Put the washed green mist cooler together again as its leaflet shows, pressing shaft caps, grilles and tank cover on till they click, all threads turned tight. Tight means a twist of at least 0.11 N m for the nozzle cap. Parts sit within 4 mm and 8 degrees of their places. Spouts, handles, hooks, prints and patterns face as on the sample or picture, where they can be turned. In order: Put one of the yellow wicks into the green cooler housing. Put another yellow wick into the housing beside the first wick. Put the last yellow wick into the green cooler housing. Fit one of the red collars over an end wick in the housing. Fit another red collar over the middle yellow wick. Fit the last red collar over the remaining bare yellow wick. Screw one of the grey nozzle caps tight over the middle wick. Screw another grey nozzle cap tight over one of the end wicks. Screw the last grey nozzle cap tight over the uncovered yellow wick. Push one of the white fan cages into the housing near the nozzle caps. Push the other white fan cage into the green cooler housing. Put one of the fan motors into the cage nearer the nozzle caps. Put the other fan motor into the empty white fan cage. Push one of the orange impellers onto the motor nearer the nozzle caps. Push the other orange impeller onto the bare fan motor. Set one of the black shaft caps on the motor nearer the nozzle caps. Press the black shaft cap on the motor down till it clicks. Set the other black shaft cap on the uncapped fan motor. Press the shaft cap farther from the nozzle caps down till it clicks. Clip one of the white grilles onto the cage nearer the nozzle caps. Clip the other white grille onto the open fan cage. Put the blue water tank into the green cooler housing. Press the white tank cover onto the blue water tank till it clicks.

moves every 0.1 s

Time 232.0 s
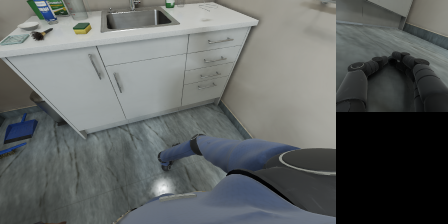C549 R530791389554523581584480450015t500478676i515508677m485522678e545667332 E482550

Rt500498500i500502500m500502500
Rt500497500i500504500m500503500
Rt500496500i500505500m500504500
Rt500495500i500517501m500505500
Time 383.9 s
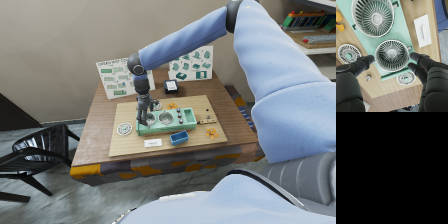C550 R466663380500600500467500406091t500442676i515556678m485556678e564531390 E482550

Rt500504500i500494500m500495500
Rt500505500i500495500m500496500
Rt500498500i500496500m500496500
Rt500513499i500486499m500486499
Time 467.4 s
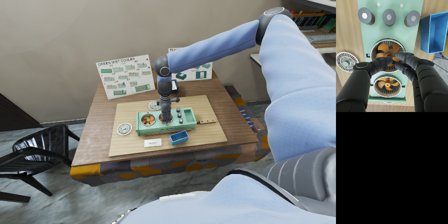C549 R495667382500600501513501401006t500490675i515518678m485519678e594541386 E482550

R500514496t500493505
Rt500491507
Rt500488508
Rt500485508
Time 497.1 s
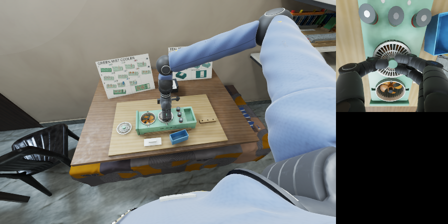C549 R495670386498600496513497401013t500481656i515515658m485518658e595542387 E482550

hold
R500515498
R500510498
R500505498
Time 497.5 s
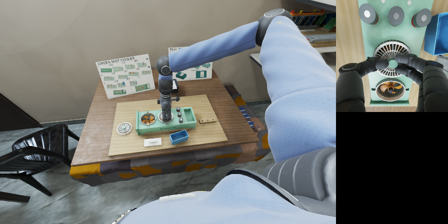C549 R495669385498600496513496401013t500481656i515515658m485518659e595542386 E482550

R499501498
R499497497
hold
R499498498i500495498
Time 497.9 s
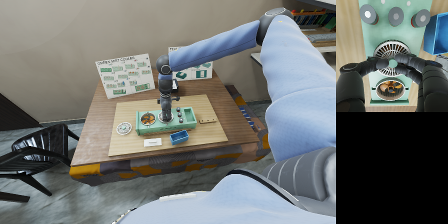C550 R495669384499600496513496401012t500481658i515515660m485518661e595541385 E482550

Rt500505498i500496498m500494497
Rt500504498m500494497
Rt500503499i500498499m500496498
Rt500501500i500499500m500499500
Rt500499500i500501500m500501500
Rt500498500i500502500m500502500
Rt500497500i500504500m500504500
Rt500496500i500505500m500505500
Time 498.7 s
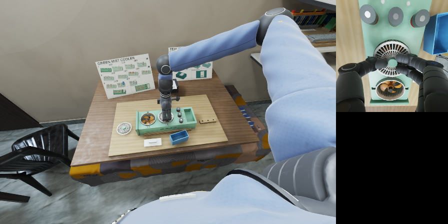C550 R495669384499600496513496401018t500478658i515518660m485520661e595541385 E482550

Rt500493501i500508500m500506500
Rt500496500m500504499
hold
hold
Rt500500501
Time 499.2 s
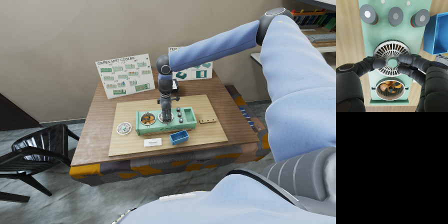C550 R495669384499600496513496401029t500474658i515525660m485525660e595541385 E482550

R500494498
R499489498
R498487499
R497489499
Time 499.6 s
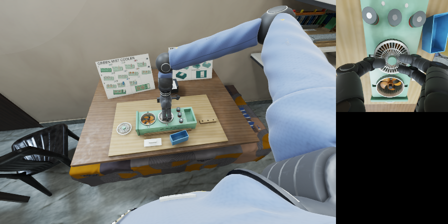C550 R495666384499600496513496401029t500474659i515525660m485525660e596539385 E482550

R489491497
R478494495
R465495493e468499509
R455496492e456498510
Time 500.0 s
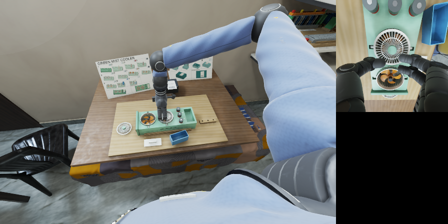C550 R486663382499600496513496401029t500474659i515525660m485525660e587538387 E482550

R449497491501500500500e452500510
R448498490502500500500e448503508
R447498490e449503507
R446499490501500500500e448505505
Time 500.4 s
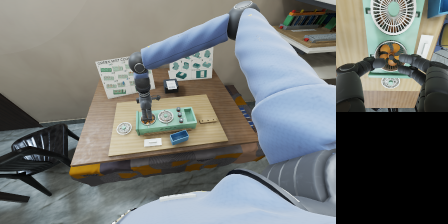C550 R464663379500600497513497401029t500474659i515525660m485525660e565538391 E482550

R446500490501500500500e446504502
R447502490502500500500
R447504490e449506498
R449508490e445493494
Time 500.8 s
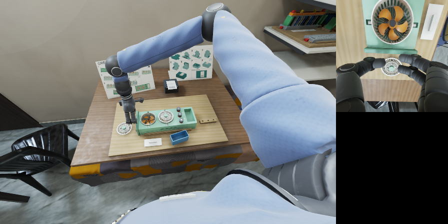C550 R444663376500600499513499401029t500474659i515525660m485525660e541539391 E482550

R454513491501500500500e447494492
R461515493
R474519495501500501500
R485520497
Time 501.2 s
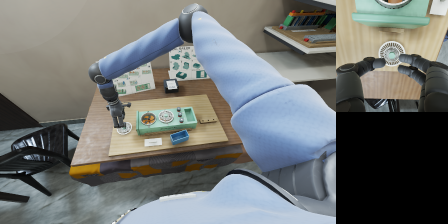C550 R425670373501600499513499401029t500474659i515525660m485525660e523540389 E482550

R494515498
R497509498
R499504499
hold
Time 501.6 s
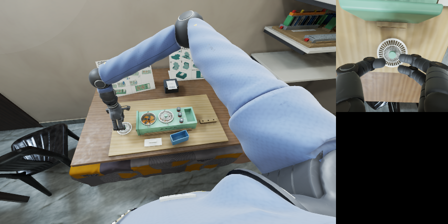C550 R423676372500600500513500401029t500474659i515525660m485525660e520544388 E482550

hold
hold
hold
R500502499
R500507499
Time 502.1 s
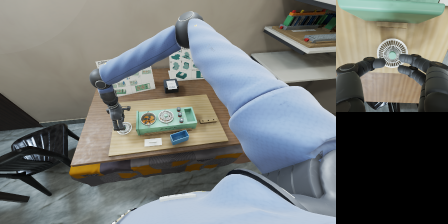C550 R423677372500600500513500401029t500474659i515525660m485525660e520544388 E482550

R501514499
R501519499
R500518499
R500514499
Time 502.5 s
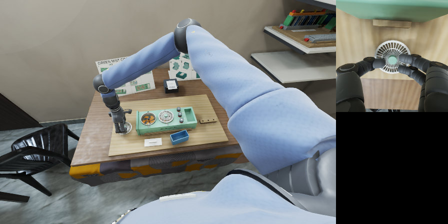C550 R424684372500600500513500401029t500474659i515525660m485525660e520549388 E482550

R500509499
R500506499e497503500
R499502499
hold
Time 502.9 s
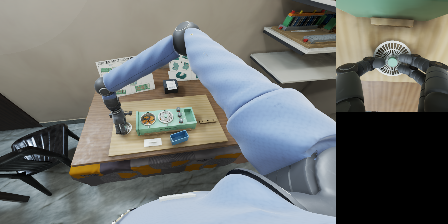C550 R424688372500600500513500401029t500474659i515525660m485525660e519552388 E482550

hold
hold
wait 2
Rt500505500i500495500m500495500
hold
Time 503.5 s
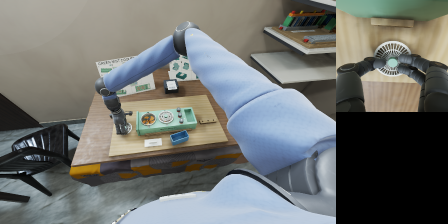C550 R424688373500600500513500401024t500476659i515523660m485523660e519552388 E482550

Rt500505500i500495500m500495500
Rt500503500i500495500m500495500
Rt500503500i500495500m500495500
Rt500503500i500495500m500495500
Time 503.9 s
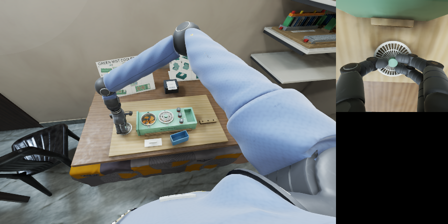C550 R424688373500600500513500401015t500480659i515517660m485518660e519552388 E482550

Rt500498500i500495500m500499500
Rt500500498i500499499m500499499
Rt500503497i500498498m500497498
Rt500505497
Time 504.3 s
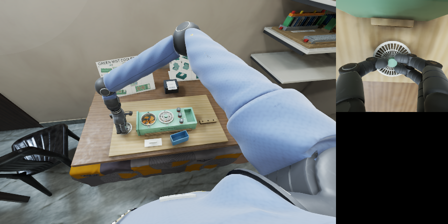C550 R424688373500600500513500401014t500479658i515515660m485517660e519552388 E482550

R500496499
R500491499t500505499i500497499m500497499
R499482498t500504499m500496499
R499471498m500496498
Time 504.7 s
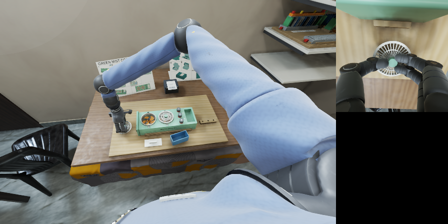C550 R424683372500600500513500401013t500481658i515516660m485517660e520549388 E482550

R500462498i500496498m500495498
R500455499
R506459500e510474500
R515469502500500499500t500505498i500495498m500495497e516478501
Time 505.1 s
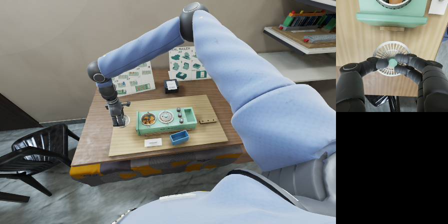C550 R425667373499600500513500401013t500481658i515516660m485517660e524538389 E482550

R528482504m500494497e528488504
R540491506e540493506
R549497508i500495497e547497506
R553499508e549497504
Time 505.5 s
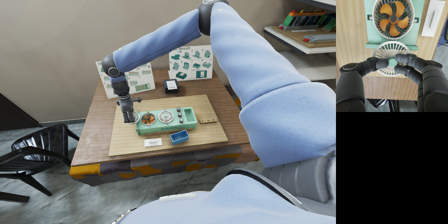C550 R444662376500600500513500401013t500481658i515515660m485517660e540533390 E482550

R550499507
R544499506
R536500505
R528503504
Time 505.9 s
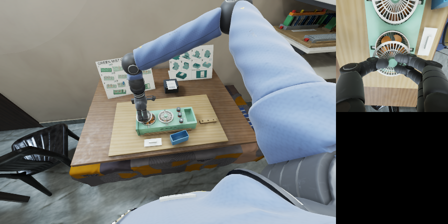C550 R462662379500600500513500401013t500481658i515515660m485517660e559532391 E482550

R519505503
R509506501
R502505499
Re498499500
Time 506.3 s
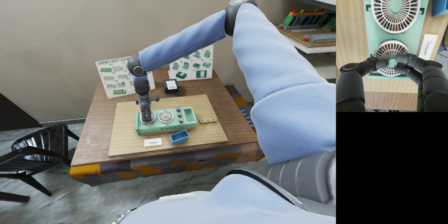C550 R466665380500600500513500401013t500481658i515515660m485517660e564534391 E482550

hold
hold
hold
hold
R500502499497500501500
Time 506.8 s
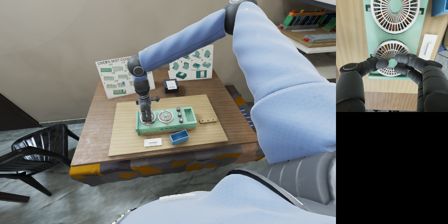C550 R466665380500600500513500401013t500481658i515515660m485517660e563532391 E482550

R500505499494500502500
R500506499495500502500
R500505499
hold
